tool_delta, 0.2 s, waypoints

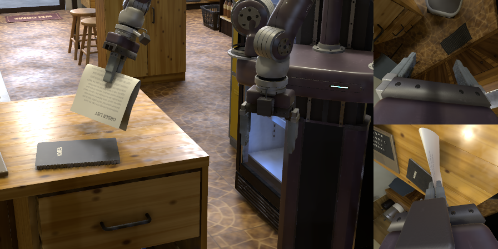R -213 491 1607, -33 88 -35, 54 48 70, 6. L 182 514 1208, 0 100 0, 92 0 -40, 94. Camera 1541, 0 36 93, 100 0 0

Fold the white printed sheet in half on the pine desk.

R454524496523506519499 L500500500500500500500
